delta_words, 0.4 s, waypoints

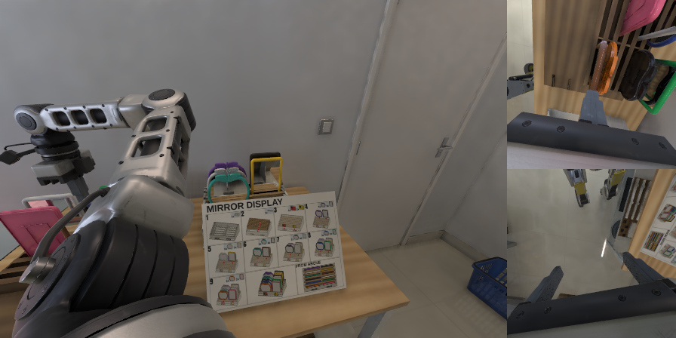R 295 159 -20, 0 100 0, -57 0 82, 110. L -460 266 383, 0 100 0, -20 0 98, 0. Base. Head 55 25. Camera 563, 0 42 91, 100 0 0

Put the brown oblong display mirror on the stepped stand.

R right 0 L left 13 down 4 near 5 open 26 B500500500
